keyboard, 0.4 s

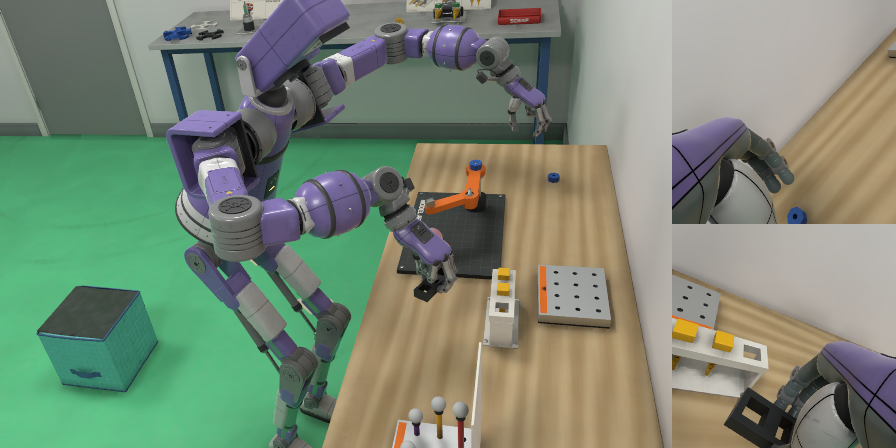R 101 828 1014, 0 100 0, 75 -1 -66, 26, tips 15 26 124, 24 67 125, 6 67 125, -10 42 56. L 419 800 1577, -1 100 -1, -85 0 53, 44, tips 15 -17 124, 24 -76 126, 7 -77 125, -10 -40 66. Base. Camera 970, -6 55 83, 99 12 0

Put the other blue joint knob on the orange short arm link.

R> x15 L> d67 f70 w11 q23 x1
